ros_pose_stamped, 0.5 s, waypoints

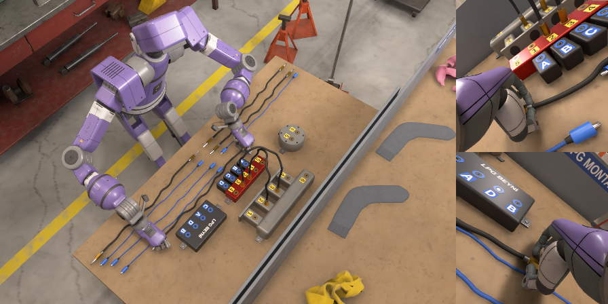R 487 -476 2, 0 0 -100, 100 3 0, 9, tips 17 29 106, 18 64 108, 6 43 74, -10 40 66. L 473 66 -2, 0 0 -100, -100 -1 0, 0, tips 17 -36 106, 19 -55 108, 6 -45 62, -10 -44 55. Base. Camera 1137 -776 1639, -36 41 -84, 77 64 -3
right_pose: {position: {x: 0.4872, y: -0.4759, z: 0.0025}, orientation: {x: 0.697, y: 0.717, z: -0.001, w: 0.000}}
right_gripper: {position: 0.0092}
right_thumb: {thumb_x: 0.0172, thumb_y: 0.0294, thumb_z: 0.1065}
right_index: {index_x: 0.0176, index_y: 0.0639, index_z: 0.1076}
right_middle: {middle_x: 0.0063, middle_y: 0.0433, middle_z: 0.0738}
right_ring: {ring_x: -0.0101, ring_y: 0.0400, ring_z: 0.0656}
left_pose: {position: {x: 0.4727, y: 0.0662, z: -0.0020}, orientation: {x: 0.710, y: -0.704, z: -0.001, w: 0.002}}
left_gripper: {position: 0.0000}
left_thumb: {thumb_x: 0.0172, thumb_y: -0.0365, thumb_z: 0.1062}
left_index: {index_x: 0.0191, index_y: -0.0555, index_z: 0.1083}
left_middle: {middle_x: 0.0064, middle_y: -0.0455, middle_z: 0.0620}
left_ring: {ring_x: -0.0101, ring_y: -0.0437, ring_z: 0.0552}
base: {forward: 0.0000, left: 0.0000, turn_left: 0.000}

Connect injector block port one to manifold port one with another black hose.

right_pose: {position: {x: 0.5049, y: -0.4657, z: 0.0008}, orientation: {x: 0.697, y: 0.717, z: -0.001, w: 0.000}}
right_gripper: {position: 0.0096}
right_thumb: {thumb_x: 0.0170, thumb_y: 0.0290, thumb_z: 0.1066}
right_index: {index_x: 0.0175, index_y: 0.0641, index_z: 0.1076}
right_middle: {middle_x: 0.0062, middle_y: 0.0433, middle_z: 0.0740}
right_ring: {ring_x: -0.0101, ring_y: 0.0402, ring_z: 0.0654}
left_pose: {position: {x: 0.4727, y: 0.0661, z: -0.0020}, orientation: {x: 0.710, y: -0.704, z: -0.001, w: 0.002}}
left_thumb: {thumb_x: 0.0192, thumb_y: -0.0511, thumb_z: 0.0979}
left_index: {index_x: 0.0216, index_y: -0.0405, index_z: 0.0990}
left_middle: {middle_x: 0.0064, middle_y: -0.0455, middle_z: 0.0621}
left_ring: {ring_x: -0.0101, ring_y: -0.0436, ring_z: 0.0553}
base: {forward: 0.0000, left: 0.0001, turn_left: 0.000}
